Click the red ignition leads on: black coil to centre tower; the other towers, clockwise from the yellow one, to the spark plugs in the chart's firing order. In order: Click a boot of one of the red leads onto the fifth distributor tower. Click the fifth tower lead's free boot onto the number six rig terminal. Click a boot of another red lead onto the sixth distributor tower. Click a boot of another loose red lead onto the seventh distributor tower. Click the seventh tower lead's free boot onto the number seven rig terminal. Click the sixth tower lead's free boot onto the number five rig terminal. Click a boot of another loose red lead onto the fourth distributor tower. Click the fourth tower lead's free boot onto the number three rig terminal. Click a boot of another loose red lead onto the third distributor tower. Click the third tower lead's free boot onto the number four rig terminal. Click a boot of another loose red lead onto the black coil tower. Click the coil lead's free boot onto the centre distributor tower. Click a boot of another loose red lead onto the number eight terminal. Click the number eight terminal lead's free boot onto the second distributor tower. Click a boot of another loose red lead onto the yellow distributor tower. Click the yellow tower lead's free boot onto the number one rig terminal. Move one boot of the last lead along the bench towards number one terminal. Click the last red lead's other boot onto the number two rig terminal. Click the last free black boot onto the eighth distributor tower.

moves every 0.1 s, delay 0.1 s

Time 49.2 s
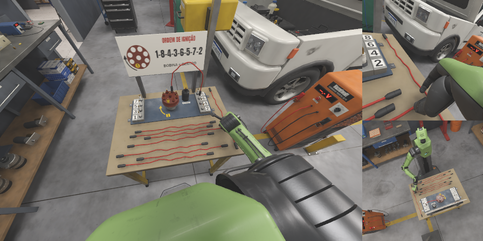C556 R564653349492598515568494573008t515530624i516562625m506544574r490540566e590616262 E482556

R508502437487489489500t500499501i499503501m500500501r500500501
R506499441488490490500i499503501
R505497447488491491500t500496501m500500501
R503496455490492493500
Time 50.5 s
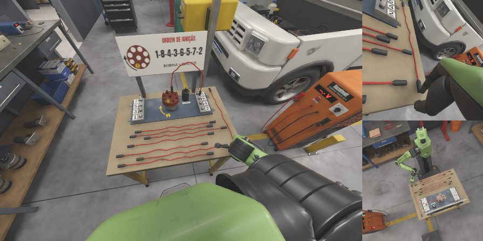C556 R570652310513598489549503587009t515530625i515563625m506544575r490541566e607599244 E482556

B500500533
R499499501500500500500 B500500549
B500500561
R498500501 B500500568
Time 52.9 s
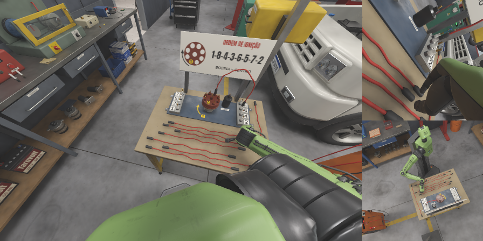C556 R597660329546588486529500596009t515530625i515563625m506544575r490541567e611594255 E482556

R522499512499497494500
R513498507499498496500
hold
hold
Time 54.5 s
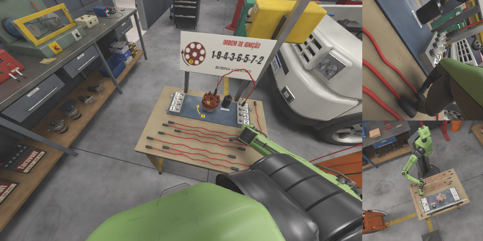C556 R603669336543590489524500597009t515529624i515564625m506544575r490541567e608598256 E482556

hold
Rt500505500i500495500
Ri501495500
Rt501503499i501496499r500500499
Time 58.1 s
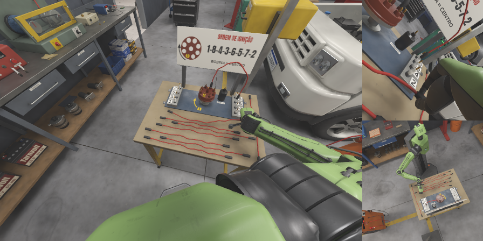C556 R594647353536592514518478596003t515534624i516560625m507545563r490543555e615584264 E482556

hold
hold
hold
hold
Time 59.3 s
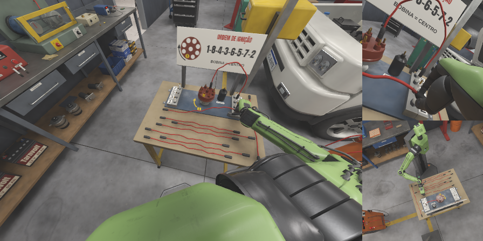C556 R584641370503593536539466586003t515534624i516560625m507545563r490543555e611591268 E482556

R483478534514505525500t502510497i502490497
R484476532514504525500t501509497i501491497
R484475531513503524500t502510497i502490497
R484476530512503524500t501509497i501491497
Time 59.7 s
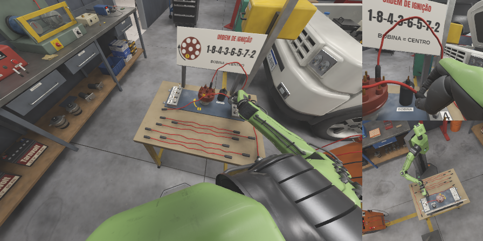C556 R576632385475579555557466575003t515534624i516560625m507545563r490543555e606597272 E482556

R484478529511504524500
R483483530510505524500
R482490531508506524500
R480501531504506522500
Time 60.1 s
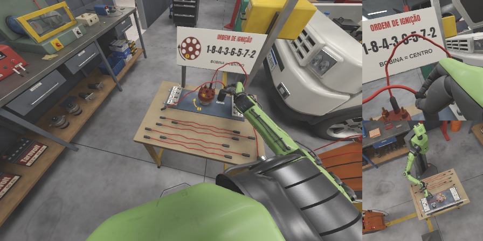C556 R569623397454557568571477566003t514534624i516560625m507545563r490543555e598604278 E482556

R479510528501506518500
R482513521498505513500t503510497i501490497
R488512514497504509500t503509498i501491498
R494507507
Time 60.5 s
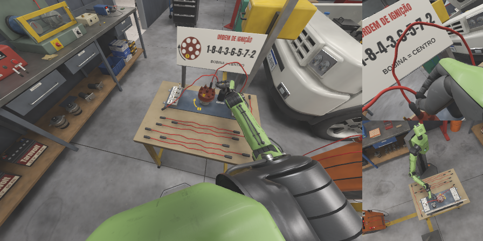C556 R561624408447542574580494560003t514534624i516560625m507545563r490543555e582614286 E482556

hold
R501500499500500500500
R501500499
hold
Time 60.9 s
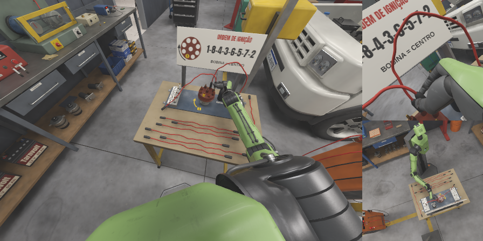C556 R559627411447541574581500558003t515534624i516560626m507545563r490543555e578615288 E482556

hold
R499502501
R499504502
R499504501501499501500
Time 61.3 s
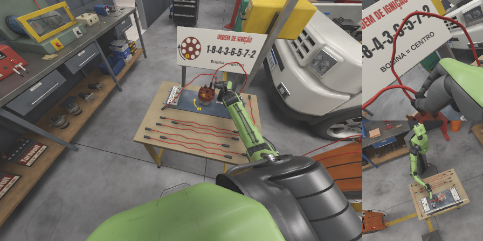C556 R559627411447541574581500558003t515534624i516560626m507545563r490543555e578615288 E482556

R499504500
R500504499
R500504500
R500504500
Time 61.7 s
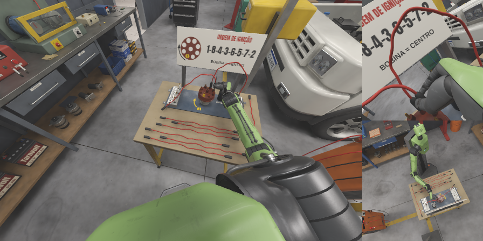C556 R558629411446539574581500559003t515534624i516560626m507545563r490543555e577615288 E482556

R499503500
R500502500
hold
hold
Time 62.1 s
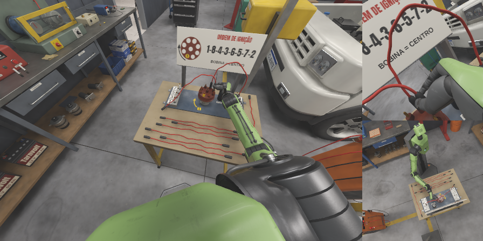C556 R558630411446540574581500559003t515534624i516560626m507545563r490543555e577616288 E482556

hold
R501503499501500503500t503512496i502489496
R502507499501500506500i502488496
R502510499501500506500t503514496i502487496
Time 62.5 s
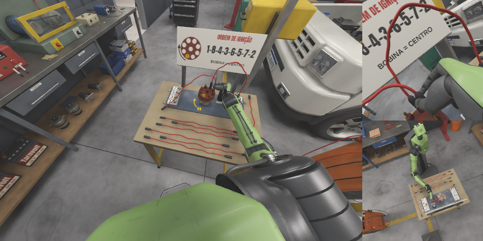C556 R559631411445537574581502559003t516534624i516559625m507545563r490543555e577616288 E482556

R501511499501500505500t502515495i502486495
R501512499t502518494i503483493
R500511500t500520493i503479492
Rt500523491i504477490
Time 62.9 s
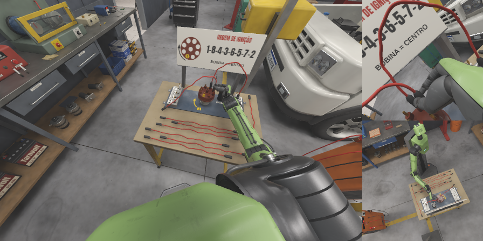C555 R559632411442532575580505560002t519535624i516559625m507545563r490543555e577616288 E482556

Rt500526489i505475489
Rt501528488i506472487
Rt500528488
Rt500523491i504477490
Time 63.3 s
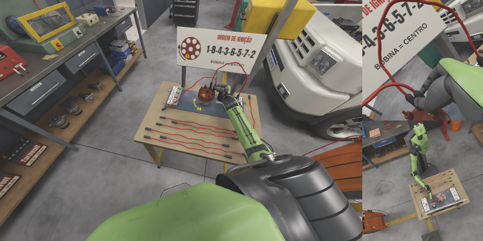C555 R559633411442532575580505559002t518535624i516559625m507545563r490543555e577616288 E482556

R500504500t500509497i502491497
R499502501t500499500i499501500
R500500502499501500500t499498500i497502500
R500500502t499497500i498503500
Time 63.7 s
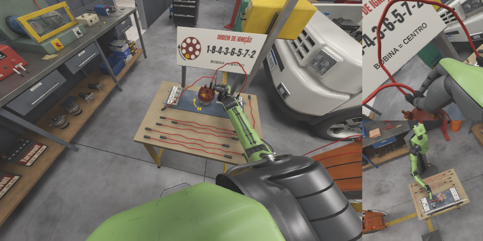C556 R559633411443533575580506559004t518533624i516561626m507545563r490543555e577616288 E482556

R499494501
R499489500500501500500
R500490500t500499500m500500501r500500501
Rt499499500i500501500m500501504r500498505
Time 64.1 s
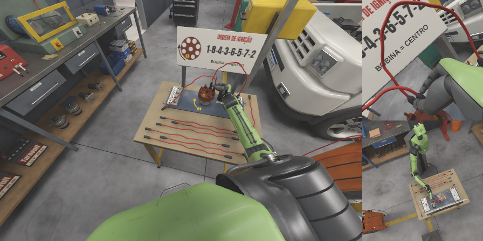C556 R559631411444533576581506558008t518531624i515563626m507545563r490543555e577616288 E482556

R500499500t498499500m500498507r500499505
Rt498499500m500499504r500499505
Rt498503500i500496500m499499508r500499507
R499499500t499505499i500494499m499500505r500499505
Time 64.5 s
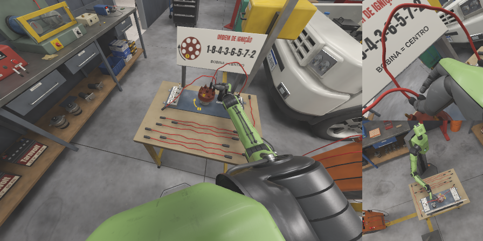C556 R559630411444533576581506558009t516530624i515564626m507544569r490541561e577616288 E482556

R498499501t501517495i503482494m500500502r500500501
Rt500504500i501495500m500500501r500500501
Rt501507498i501493498
Rt503524490i504476489m500500499r500500499
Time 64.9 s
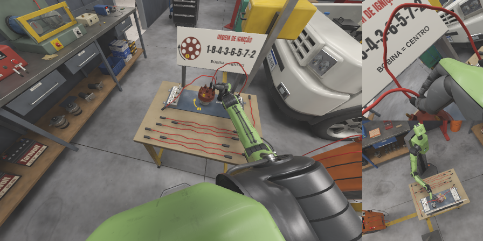C556 R559630412444533576581506558001t515535624i516558625m506544573r490541565e577616288 E482556

Rt505539478i508462476m500500497r500500497
Rt506541475i508461473
Rt506542475i508460472m500500497r500500497
R500503500m500500497r500500497
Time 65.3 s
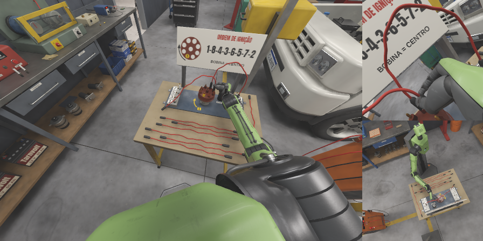C556 R559630412444533576581506558000t515537623i517556625m506544571r490540563e577616288 E482556

R501506500i509459472m500500497
R501509499t506542475m500500497r500500497
R501513499499499500500
R500516499i509458471m500500497r500501497
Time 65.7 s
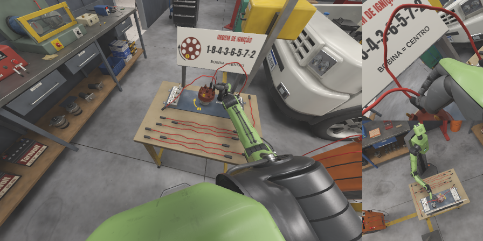C555 R559630412443532576581506559000t516538623i517557625m506544567r490541559e577616289 E482556

R500519499
R500521498498499500500
R500523498m500501498r500501499
R500525498496500499500
